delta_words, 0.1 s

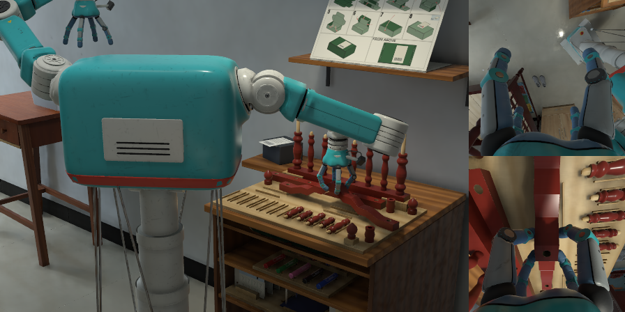R 304 663 1799, 0 100 0, -100 0 4, 42, tips 0 -28 122, 28 0 122, 0 27 122, -28 0 122. L -463 242 2003, 0 100 0, 99 0 -11, 126, tips 0 73 123, 73 0 123, 0 -73 123, -73 0 123. Base. Camera 746, 0 30 95, 100 1 0

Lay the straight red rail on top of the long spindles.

R right 0 tipaway 0 open 8t500495500i505500500m500504500r496500500 L right 0 B500500500
